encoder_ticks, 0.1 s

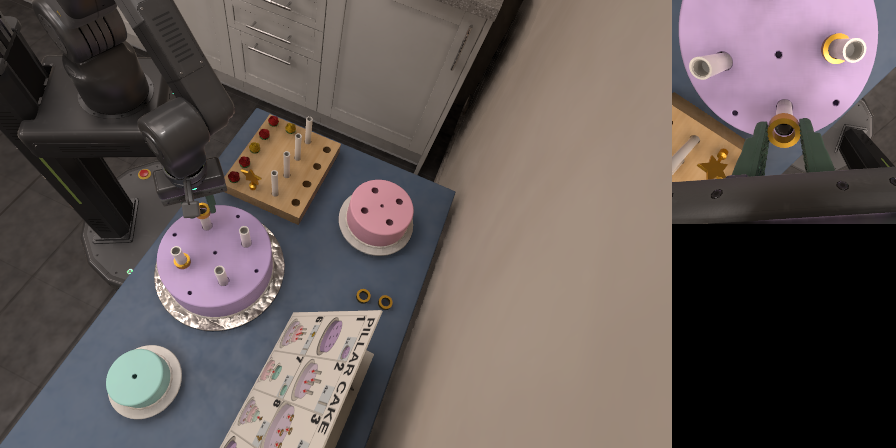R joints 48 35 105 0 40 26, 276 -342 164, 0 0 -100, -96 -27 0, 29. Torso joints 472. Base. Camera 427 -753 869, 14 46 -88, 99 -9 11
2598,2441,3243,2049,2507,2344,29,472,0,0,2048

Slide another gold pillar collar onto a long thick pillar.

2599,2446,3245,2049,2500,2344,19,472,0,0,2048
